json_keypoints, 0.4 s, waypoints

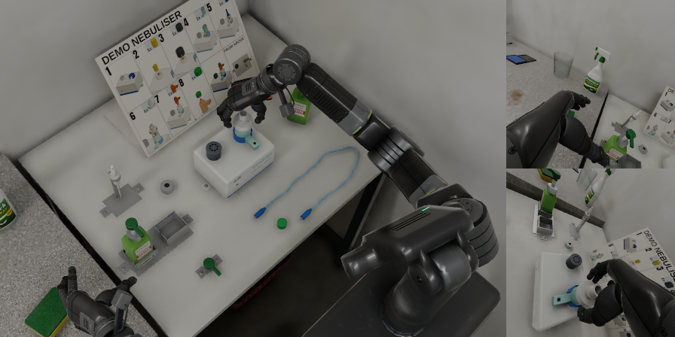R 573 -240 151, 4 -6 -100, 63 78 -2, 56, tips 15 11 124, 24 82 125, 6 83 125, -10 40 66, -22 39 59. L 439 261 232, 53 -63 -57, -77 -64 0, 96, tips 15 12 123, 21 -106 124, 4 -106 125, -13 -107 122, -28 -104 102. Base. Camera -25 366 1322, 35 -39 -85, -69 -73 5
{"right": {"points": [568.6, -233.5, 270.9, 549.4, -269.7, 151.9, 597.0, -210.5, 150.5], "thumb": [14.8, 11.3, 124.1], "index": [23.6, 82.0, 125.3], "middle": [6.2, 82.6, 125.2], "ring": [-10.3, 39.8, 66.0], "little": [-21.6, 38.7, 59.0]}, "left": {"points": [376.1, 336.5, 300.5, 394.7, 223.9, 231.7, 483.7, 298.3, 231.8], "thumb": [15.0, 12.0, 123.1], "index": [21.1, -105.7, 124.2], "middle": [4.0, -106.2, 125.3], "ring": [-12.5, -106.9, 121.5], "little": [-28.1, -104.4, 102.2]}, "base": [0.0, 0.0, 0.000]}

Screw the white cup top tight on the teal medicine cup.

{"right": {"points": [569.9, -233.5, 271.4, 577.2, -272.4, 153.4, 571.5, -206.5, 149.9], "thumb": [14.8, 16.5, 124.0], "index": [23.6, 76.8, 125.3], "middle": [6.2, 77.3, 125.2], "ring": [-10.4, 39.9, 66.3], "little": [-21.4, 38.8, 59.0]}, "left": {"points": [376.8, 336.9, 299.9, 395.5, 224.2, 231.2, 484.5, 298.6, 231.4]}}
